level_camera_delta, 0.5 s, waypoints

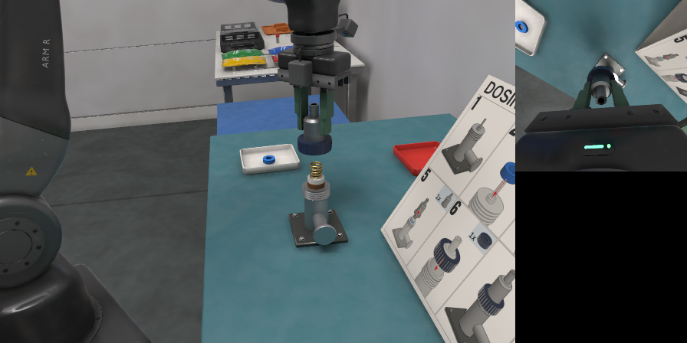R 76 275 706, 0 100 -1, 74 0 -67, 36. Camera 461, -3 45 89, 100 7 0

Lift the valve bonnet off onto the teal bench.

R507584594500500500491
